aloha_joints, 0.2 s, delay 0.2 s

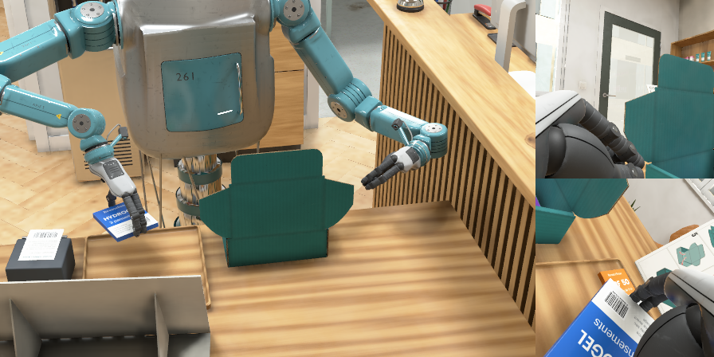R joints 75 71 -92 130 41 -51 52, 421 -243 915, 0 0 -100, 93 37 0, 96, tips 15 -16 120, 21 113 120, 4 113 120. L joints 13 29 20 75 109 -83 -41, 452 315 928, 3 -87 -49, -83 25 -50, 0, tips 15 -41 124, 21 -51 126, 4 -50 125. Torso joints 329. Base. Camera 1937 -327 1913, -83 22 -52, 27 96 -1
[0.235, 0.498, 0.342, 1.313, 1.894, -1.446, -0.712, 0.00, 0.015, -0.041, 0.124, 0.021, -0.051, 0.126, 0.004, -0.050, 0.125, 1.308, 1.244, -1.614, 2.262, 0.709, -0.886, 0.910, 1.00, 0.015, -0.016, 0.120, 0.021, 0.113, 0.120, 0.004, 0.113, 0.120, 0.329, 0.000, 0.000, 0.000]

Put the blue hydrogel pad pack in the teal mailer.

[0.235, 0.498, 0.342, 1.312, 1.895, -1.446, -0.713, 0.00, 0.015, -0.045, 0.123, 0.021, -0.048, 0.125, 0.005, -0.049, 0.125, 1.381, 1.072, -1.669, 2.231, 0.830, -0.840, 0.694, 1.00, 0.015, -0.006, 0.123, 0.021, 0.103, 0.123, 0.004, 0.110, 0.121, 0.329, 0.000, 0.000, 0.000]
